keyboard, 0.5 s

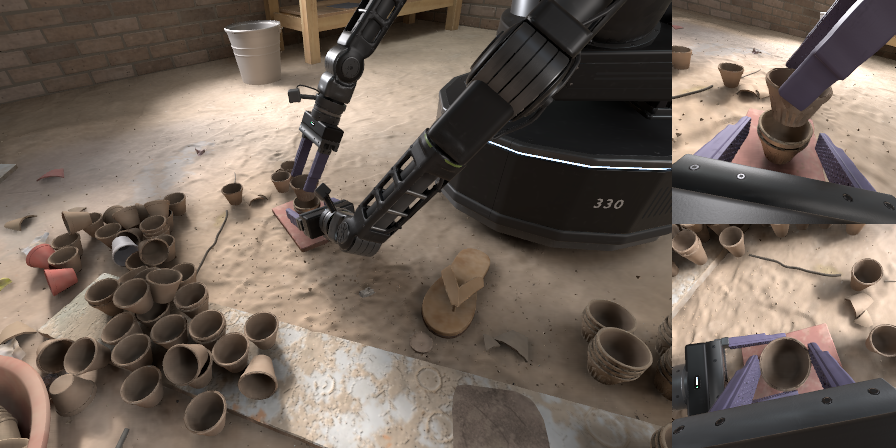R -98 425 695, -40 89 -21, -47 0 89, 65. L -92 503 688, -44 34 83, 88 0 47, 89. Camera 554, -3 63 78, 100 5 0

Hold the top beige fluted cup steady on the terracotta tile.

R> f3 x2 L> a2 f2 w5 x26
